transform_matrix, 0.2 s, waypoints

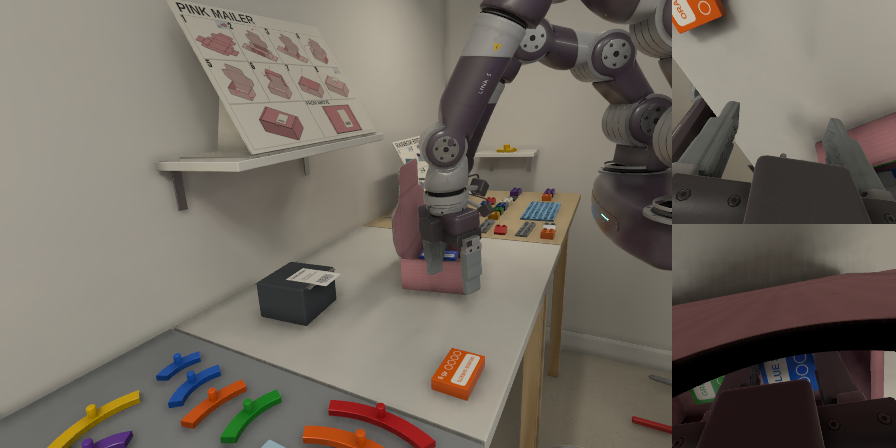R 459 -57 832, 17 0 -99, 0 -100 1, 49. L 391 216 897, -5 -11 -99, 76 -65 3, 80. Base. Camera 300 879 1181, 40 -88 -27, -92 -39 -8
right matrix: 0.985 0.004 0.171 0.459 0.005 -1.000 -0.005 -0.057 0.171 0.006 -0.985 0.832; gripper: 0.049
left matrix: 0.651 0.757 -0.046 0.391 0.751 -0.652 -0.106 0.216 -0.111 0.035 -0.993 0.897; gripper: 0.080
base: 0.000 0.000 0.000

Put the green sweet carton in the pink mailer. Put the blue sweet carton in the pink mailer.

right matrix: 0.984 0.004 0.175 0.460 0.004 -1.000 -0.002 -0.056 0.175 0.003 -0.984 0.822; gripper: 0.047
left matrix: 0.442 0.896 -0.048 0.380 0.886 -0.444 -0.135 0.271 -0.142 0.017 -0.990 0.888
